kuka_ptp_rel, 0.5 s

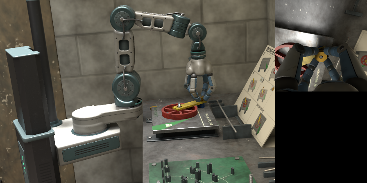R joints 14 15 -5 118 0 67 32, 478 -178 95, 1 0 -100, 49 -87 1, 25, tips 0 -22 156, 22 0 156, 0 22 156, -22 0 156. Torso joints 516. Base. Camera -379 -1489 572, 39 88 -27, 90 -43 -9

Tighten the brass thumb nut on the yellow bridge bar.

PTP_REL {A1 -9.10, A2 13.83, A3 2.53, A4 -2.81, A5 -0.24, A6 0.68, A7 58.68}
GRIP(12.3)
